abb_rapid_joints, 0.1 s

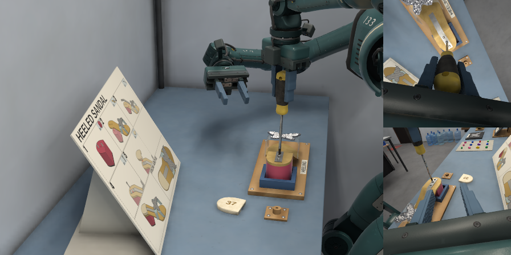R joints 60 6 -58 70 -60 72 -73, 431 151 170, -44 85 -27, 88 47 5, 46. L joints -5 128 22 133 128 -75 93, 299 267 234, 0 0 -100, -72 69 0, 33. Torso joints 379. Base. Camera 160 1526 683, 25 -89 -39, -96 -26 -2
T_ROB_R: MoveAbsJ [60.4,6.2,-57.7,70.5,-60.4,71.8,-72.6], vmax, fine, tool0;
T_ROB_R: g_MoveTo 45.5;
T_ROB_L: MoveAbsJ [-5.2,127.9,22.0,132.5,127.7,-75.1,93.2], vmax, fine, tool0;
T_ROB_L: g_MoveTo 33.5;
Set_torso [378.9];
Set_base [0.0,0.0,0.0];

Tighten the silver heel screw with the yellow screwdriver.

T_ROB_R: MoveAbsJ [60.4,6.2,-57.8,70.5,-60.4,71.7,-72.6], vmax, fine, tool0;
T_ROB_L: MoveAbsJ [-2.3,133.2,17.5,132.8,130.8,-70.5,116.4], vmax, fine, tool0;
T_ROB_L: g_MoveTo 0.0;
Set_base [-0.1,0.2,0.0];
